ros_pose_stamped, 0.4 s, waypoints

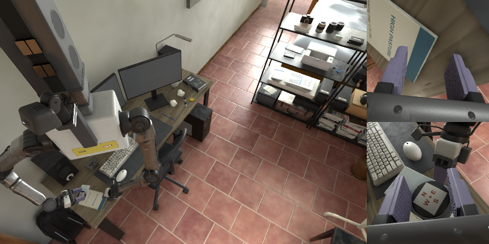R 113 -232 961, -29 87 -39, 95 31 0, 48. L 104 -115 789, -17 -55 -82, 24 78 -58, 50. Base. Camera 710 296 2317, -58 14 -80, 24 97 -1
right_pose: {position: {x: 0.1127, y: -0.2325, z: 0.9612}, orientation: {x: -0.491, y: -0.675, z: -0.323, w: 0.447}}
right_gripper: {position: 0.0480}
left_pose: {position: {x: 0.1041, y: -0.1153, z: 0.7886}, orientation: {x: -0.139, y: -0.943, z: 0.298, w: 0.045}}
left_gripper: {position: 0.0499}
base: {forward: 0.0000, left: 0.0000, turn_left: 0.000}

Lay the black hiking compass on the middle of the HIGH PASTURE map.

right_pose: {position: {x: 0.1129, y: -0.2313, z: 0.9542}, orientation: {x: -0.488, y: -0.677, z: -0.321, w: 0.448}}
right_gripper: {position: 0.0423}
left_pose: {position: {x: 0.1091, y: -0.1056, z: 0.8062}, orientation: {x: -0.139, y: -0.943, z: 0.299, w: 0.046}}
left_gripper: {position: 0.0691}
base: {forward: -0.0001, left: 0.0001, turn_left: 0.000}
